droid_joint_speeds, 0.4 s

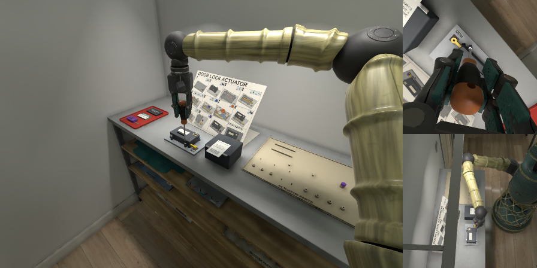R joints 125 29 71 93 -61 -88 -101, 748 -50 196, 1 -1 -100, 35 94 0, 31. Torso joints 482. Base. Camera 137 -16 490, 82 -14 -55, -17 -98 0

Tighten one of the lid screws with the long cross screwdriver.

[0.21, -0.11, -0.31, -0.02, 0.22, 0.20, 1.90, 1.00, -0.004, 0.000, 0.000, 0.000]
